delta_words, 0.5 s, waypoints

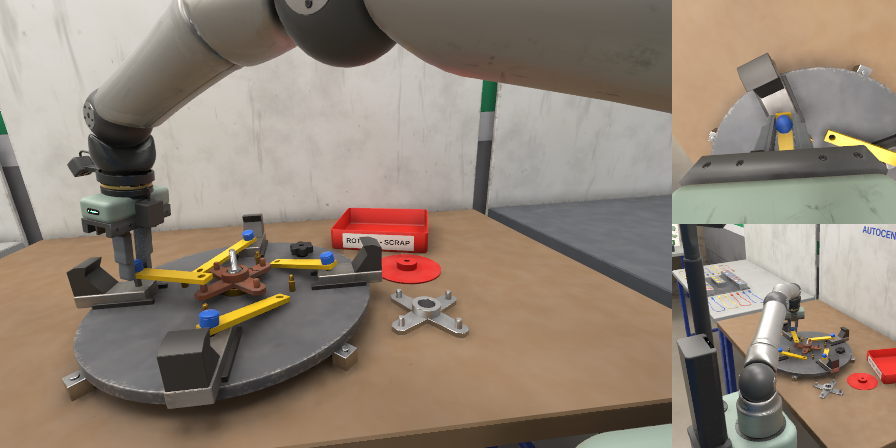R -320 201 465, -16 99 4, 24 0 97, 22. Camera 287, -1 30 95, 100 5 0

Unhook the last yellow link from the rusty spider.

R down 2 near 1 cw 10 close 22
